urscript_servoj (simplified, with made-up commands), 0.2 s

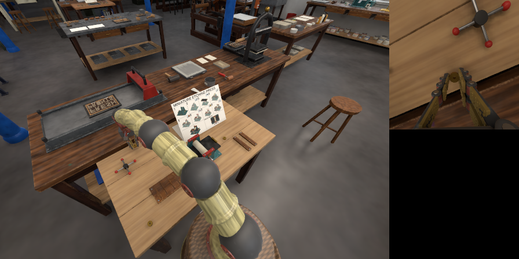R joints -16 50 29 39 0 61 29, 789 226 47, 0 0 -100, 22 98 0, 23. Torso joints 276. Base. Head -29 48. Camera 53 159 905, 58 -32 -75, -48 -88 1
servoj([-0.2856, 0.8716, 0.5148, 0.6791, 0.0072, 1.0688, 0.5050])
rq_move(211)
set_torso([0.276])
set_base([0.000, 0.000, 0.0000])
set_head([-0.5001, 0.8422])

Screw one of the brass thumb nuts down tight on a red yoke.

servoj([-0.2458, 0.7297, 0.5879, 0.7939, 0.0062, 1.0258, 0.3346])
rq_move(255)
set_base([0.000, 0.000, 0.0001])
